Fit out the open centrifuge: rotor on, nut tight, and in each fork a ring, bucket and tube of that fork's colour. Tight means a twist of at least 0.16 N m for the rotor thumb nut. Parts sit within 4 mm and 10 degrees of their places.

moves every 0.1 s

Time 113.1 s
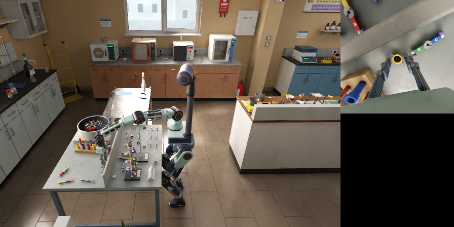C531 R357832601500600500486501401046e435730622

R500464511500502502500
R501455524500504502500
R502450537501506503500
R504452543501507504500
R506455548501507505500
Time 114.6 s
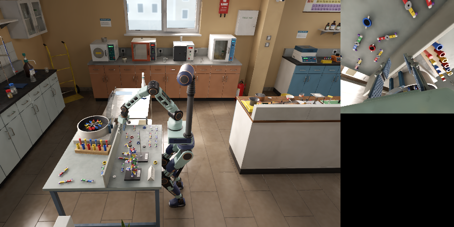C531 R388798671476596513449499414046e466672641

R529536547504508504500
R526539546503507504500
R522542543502506503500
R517541533502505502500
R510536519502504501500
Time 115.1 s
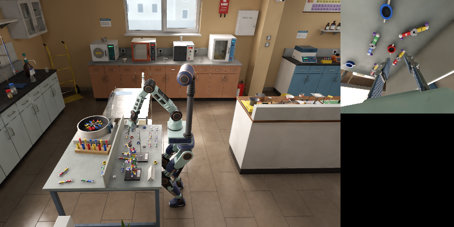C531 R401819694472594521439499421046e456676658

R504523507501502501500
R501509502
hold
hold
R500501500
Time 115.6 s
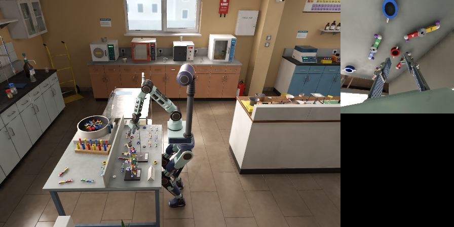C531 R402825695472593522437500422046e452679662

R502509500
R503517499
R502518499
R501515500
R501508500
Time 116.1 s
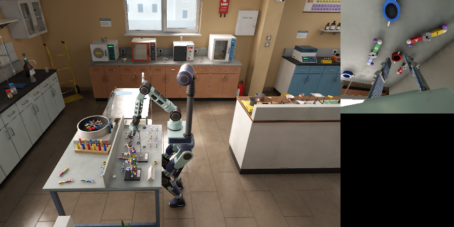C531 R403832695472593522437500422046e447683666

hold
hold
hold
R500500500500500500483
hold
